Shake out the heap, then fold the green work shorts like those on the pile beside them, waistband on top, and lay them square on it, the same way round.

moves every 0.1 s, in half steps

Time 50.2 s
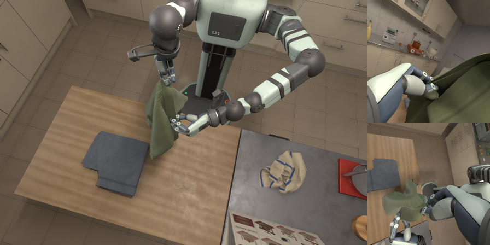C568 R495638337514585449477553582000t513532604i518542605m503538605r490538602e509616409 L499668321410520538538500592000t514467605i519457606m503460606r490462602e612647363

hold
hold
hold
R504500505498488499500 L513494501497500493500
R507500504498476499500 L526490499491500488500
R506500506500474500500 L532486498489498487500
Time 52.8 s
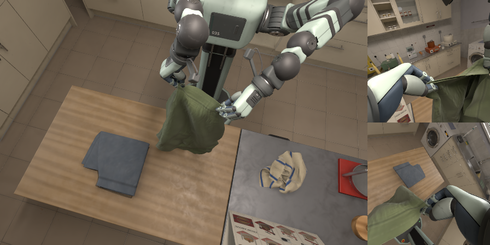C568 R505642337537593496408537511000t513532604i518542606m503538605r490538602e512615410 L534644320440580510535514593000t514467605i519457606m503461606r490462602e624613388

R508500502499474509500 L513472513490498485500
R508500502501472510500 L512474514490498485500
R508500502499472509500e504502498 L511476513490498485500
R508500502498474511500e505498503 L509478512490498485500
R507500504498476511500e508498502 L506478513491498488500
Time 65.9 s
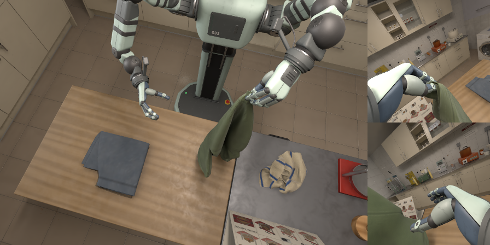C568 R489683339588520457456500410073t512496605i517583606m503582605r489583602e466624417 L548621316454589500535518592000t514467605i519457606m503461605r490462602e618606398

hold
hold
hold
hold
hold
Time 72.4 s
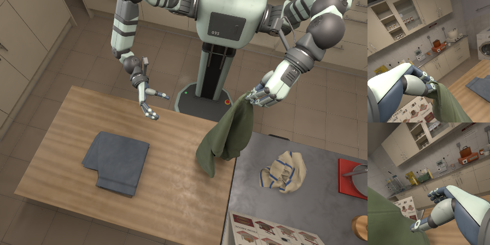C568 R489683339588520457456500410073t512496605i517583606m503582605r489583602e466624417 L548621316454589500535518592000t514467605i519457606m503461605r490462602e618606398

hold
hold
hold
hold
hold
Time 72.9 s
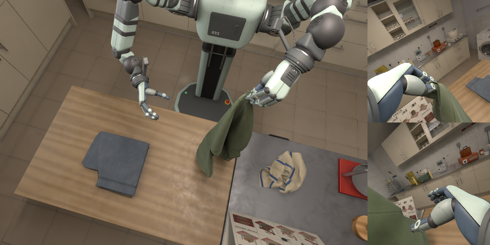C568 R489683339588520457456500410073t512496605i517583606m503582605r489583602e466624417 L548621316454589500535518592000t514467605i519457606m503461605r490462602e618606398

hold
hold
hold
hold
hold
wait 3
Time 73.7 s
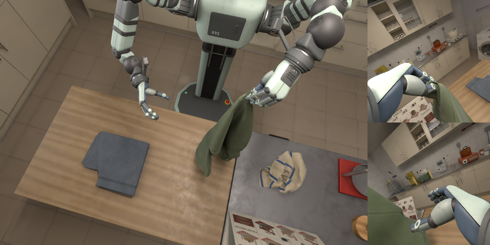C568 R489683339588520457456500410073t512496605i517583606m503582605r489583602e466624417 L548621316454589500535518592000t514467605i519457606m503461605r490462602e618606398

L502494504494502491500
L504492505486504480500
L503492507485506475500
L500494507487506476500
L501492505487504476500
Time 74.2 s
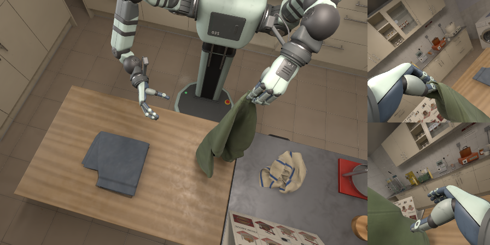C568 R488683339588520457456500410073t512496605i517583606m503582605r489583602e466624417 L549620316472595491543521588000t514467605i519457606m503461605r490462602e612604401

L504492505485504475500
L503494507485506475500
L503494507487506476500
L503492507487506476500
L503494507486506477500
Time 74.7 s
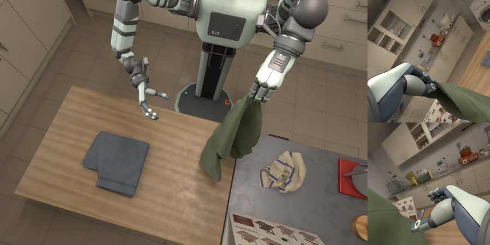C568 R488683339588520457456500410073t512496605i517583606m503582605r489583602e466624417 L549619317494597479553521582000t514467605i519457606m504461605r490462602e604602406

L501496505486504477500
L504494505485504475500
L504494505485506475500
L503496507487506476500
L503496507487506476500
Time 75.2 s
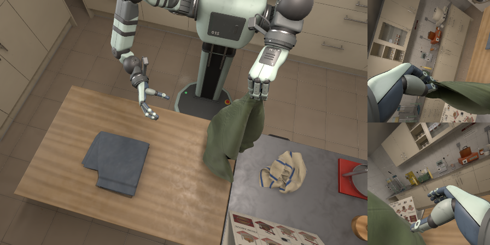C568 R488683339588520457456500410073t512496605i517583606m503582605r489583602e466624417 L550619317515593465561519577000t514467605i519457606m504461605r490462602e597601411

L503494507486504477500
L501496505484504476500
L501496505483504478500
L501498505483502478500
L501498505483502478500
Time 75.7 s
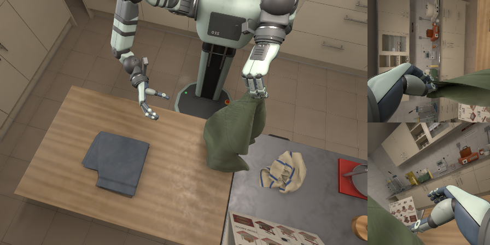C568 R488683339588520457456500410073t512496605i517583606m503582605r489583602e466624417 L550618317533581451568516572000t514467605i519457606m504461605r490462602e590601417

L501498505483502478500e489500507
L501498505483502478500e499500497
L502498504483502478500e499502497
L502498504483504478500e497502498
L501498505483504478500e497502498
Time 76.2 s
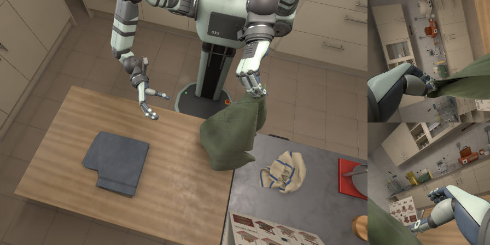C568 R488683339588520457456500410073t512496605i517583606m503582605r489583602e466624416 L550617317546563437573513567000t514466605i519457606m504461605r490462602e589600419

L501498505481502477500e497502498
L501498505481502477500e495502497
L501500505483502478500e495502497
L502500504483502478500e495502497
L502500504483502478500
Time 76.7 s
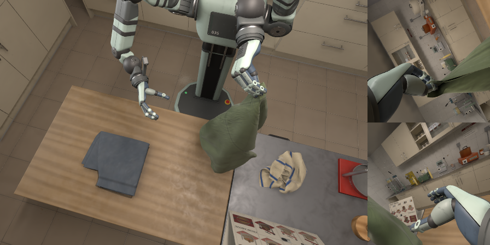C568 R488683339588520457456500410073t512496605i517583606m503582605r489583602e466624416 L550617317556540427577508564000t514466605i519457606m504461605r490462602e589600419

L502500504483504478500e495502497
L502498504485504479500
R503498502 L502498504491502488500e497502493
hold
L505498503
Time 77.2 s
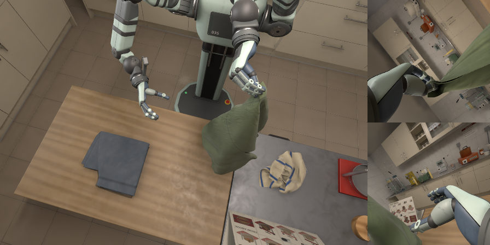C568 R488683339588520457456500410073t512496605i517583606m503582605r489583602e466624416 L550617317559526423579504562000t514466605i519457606m504461605r490462602e588600420

hold
hold
hold
L505498503
L506498501
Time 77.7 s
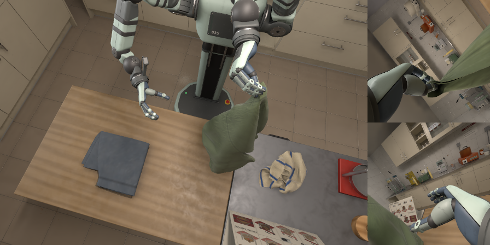C568 R488683339588520457456500410073t512496605i517583606m503582605r489583602e466624416 L550617317559526423579504562000t514466605i519457606m504461605r490462602e589600420

hold
hold
hold
hold
hold
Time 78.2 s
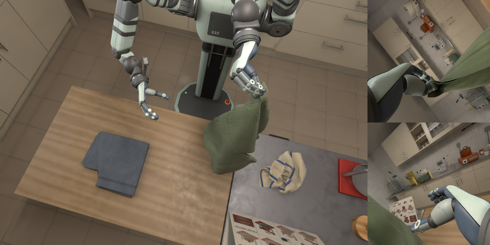C568 R488683339588520457456500410073t512496605i517583606m503582605r489583602e466624416 L551617317559526423579504562000t514466605i519457606m504461605r490462602e589600420

hold
hold
hold
hold
hold
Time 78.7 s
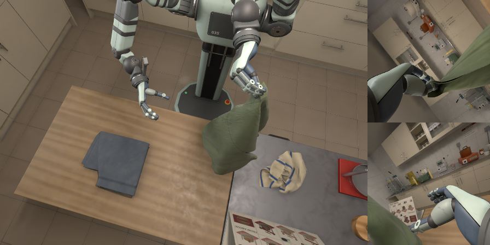C568 R488683339588520457456500410073t512496605i517583606m503582605r489583602e466624416 L551617317559526423579504562000t514466605i519457606m504461605r490462602e589600420

hold
hold
hold
hold
hold
hold
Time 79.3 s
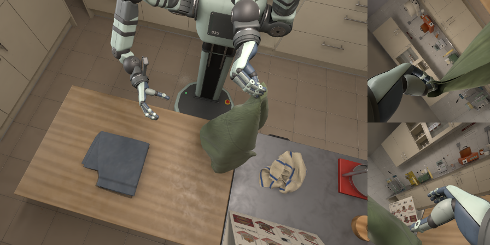C568 R488683339588520457456500410073t512496605i517583606m503582605r489583602e466624416 L551617317559526423579504562000t514466605i519457606m504461605r490462602e589600420

L501498505507506497500
L499500509514512492500e524498484
L501498510518514490500e532498475
L502500508518516490500e531500472
L502500508518516490500e527502474
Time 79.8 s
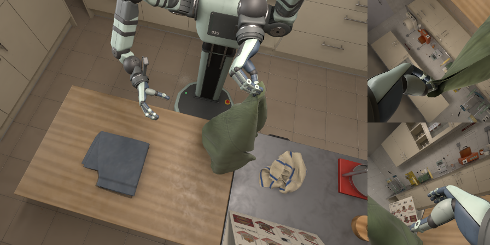C568 R489683339588520457456500410073t512496605i517583606m503582605r489583602e466624416 L550617318552533421585490551000t515466605i519457606m504461605r490462602e595600416

L499498509518518490500e523502474
L498498511516518489500e522504476
L498498511516518489500
L499500509515520490500
L502500508513520489500
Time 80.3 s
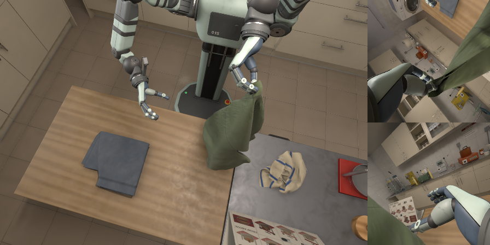C568 R488683339588520457456500410073t512496605i517583606m503582605r489583602e466624417 L548618320541541418591474533000t515466605i519457606m504461605r490462602e601600412

L502498508513522489500
L501498510513522489500
L501500510511522490500
L499500509511522490500
L499500509511524490500
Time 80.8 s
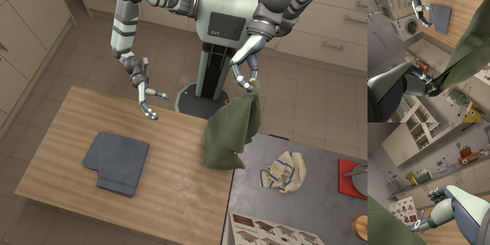C568 R488683339588520457456500410073t512496605i517583606m503582605r489583602e466624417 L547618322528547416592462509000t515466605i519457606m504461605r490462602e604600410

L499498509511524490500
L501500510509524489500
L501500510508526491500
L501500510508526491500
L502500508506526490500
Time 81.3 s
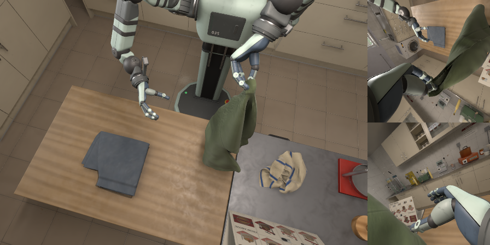C568 R489683339588520457456500410073t512496605i517583606m503582605r489583602e466624416 L545619324512552415587454484000t515465605i519457606m504461605r490462602e606601408

L502500508505526491500
L501500510505526491500
L499498509503526490500
L499498509503528490500
L499500509503528490500
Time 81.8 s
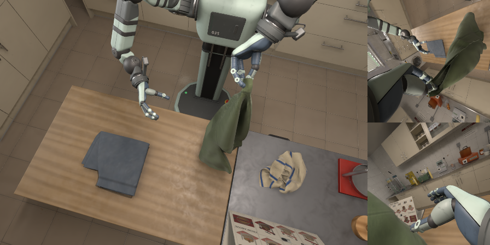C568 R488683339588520457456500410073t512496605i517583606m503582605r489583602e466624417 L544619325495555417575448460000t515465605i519457606m504461605r490462602e607602405

L502500508502528492500
L502500508502528492500
L502500508502528492500
L499502509500528493500
L499500509500528493500
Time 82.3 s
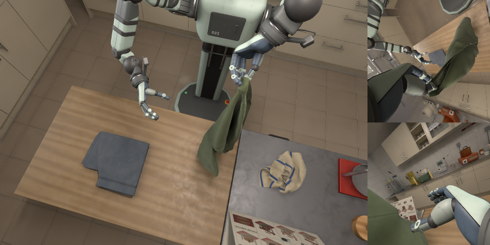C568 R489683339588520457456500410073t512496605i517583606m503582605r489583602e466624417 L543620327477557422558443441000t515465605i519457606m504461605r490462602e607603402

L501500510500528493500
L500500507500528493500
L500500507500530493500
L499500509497530493500
L499500509497528493500
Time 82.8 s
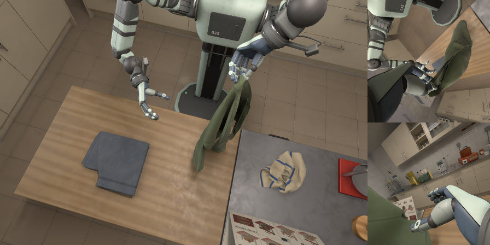C568 R488683339588520457456500410073t512496605i517583606m503582605r489583602e466624417 L542620328460559430536439429000t515466605i519457606m504461605r490462602e606605399

L502500508499528495500i495529483
L502500508497528493500
L500500507497528493500
L499500509497528493500t505458470
L499500509496528495500e495516474
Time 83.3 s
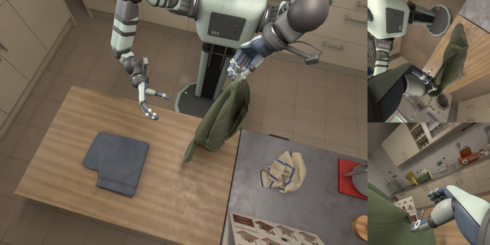C568 R488683339588520457456500410073t512496605i517583606m503582605r489583602e466624417 L540621330446560441512436424000t515466605i519457606m504462605r490462602e604607395

L499502509496530495500e494520471
L500502507496530495500e487522471
L499500509494528494500
L500500507494526494500
L500498507498516496500
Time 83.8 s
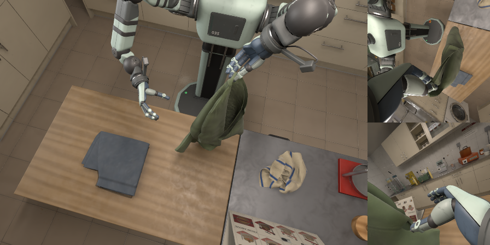C568 R489683339588520457456500410073t512496605i517583606m503582605r489583602e466624417 L539622331435561454489433426000t515466605i519457606m504462605r490462602e602611389

hold
hold
hold
hold
hold
